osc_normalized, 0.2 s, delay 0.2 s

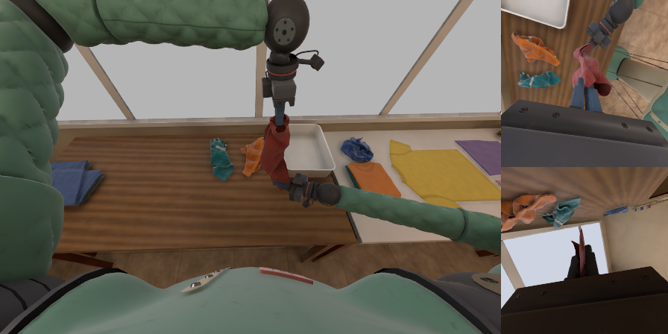R 526 -114 178, 41 88 -24, -91 42 0, 4. L 534 -84 498, -2 -8 -100, -100 -4 2, 4. Base. Head 0 52. Camera 137 -4 793, 61 0 -79, 0 -100 0

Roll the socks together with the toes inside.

[0.000, 0.000, 0.000, 0.000, 0.000, 0.000, 1.00, 0.032, 0.005, -0.004, -0.017, 0.001, -0.174, 0.96, 0.000, 0.000, 0.000, 0.000, 0.000]
